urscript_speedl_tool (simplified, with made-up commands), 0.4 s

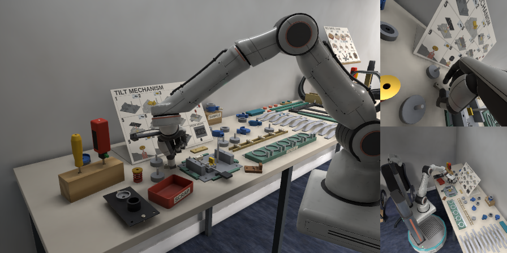R -66 460 944, 19 97 14, -17 -11 98, 7, tips 24 46 154, 25 87 156, 9 62 105, -14 57 94, -30 55 84. Base. Camera 476, 0 31 95, 100 -1 0

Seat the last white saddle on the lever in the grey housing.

speedl(in_tool([0.004, 0.000, 0.029, 0.00, 0.00, 0.00]), a=5)
rq_move(242)
set_thumb([0.000, 0.000, 0.000])
set_index([0.000, 0.000, 0.000])
set_middle([0.000, 0.000, 0.000])
set_ring([0.000, 0.000, 0.000])
set_little([0.000, 0.000, 0.000])
set_base([0.000, 0.000, 0.000])
